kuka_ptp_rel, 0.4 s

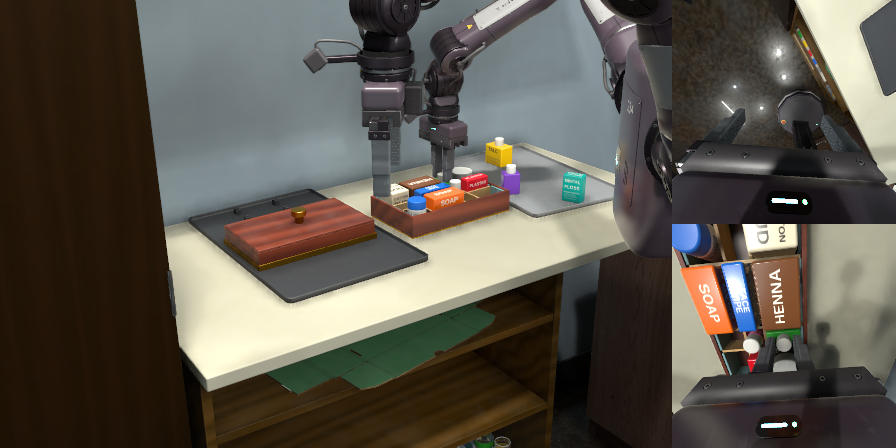R joints -25 129 -6 99 -48 29 -104, 428 -492 74, 0 0 -100, 65 -76 0, 25. L joints 159 27 -140 96 -81 55 135, 464 227 330, 0 0 -100, 0 -100 0, 110. Torso joints 703. Base. Camera 345 1234 682, 17 -91 -39, -99 -17 -4

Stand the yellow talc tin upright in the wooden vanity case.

R: PTP_REL {A1 5.66, A2 0.97, A3 -3.76, A4 -0.20, A5 -1.92, A6 2.56, A7 -2.97}
R: GRIP(34.0)
